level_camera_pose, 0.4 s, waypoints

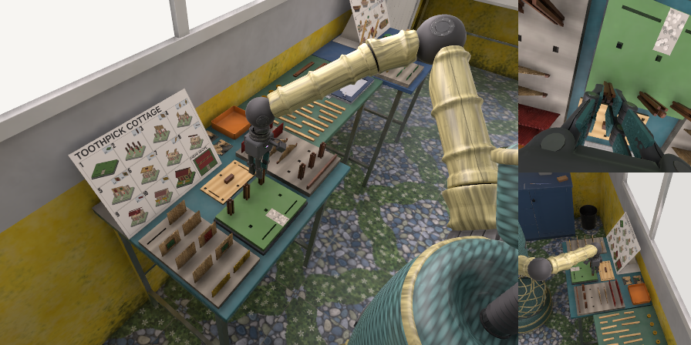R 21 800 777, 0 100 0, -60 0 -80, 15. Camera 890, 2 72 69, 100 -3 0
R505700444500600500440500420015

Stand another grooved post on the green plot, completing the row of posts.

R505701444500600500440500420000
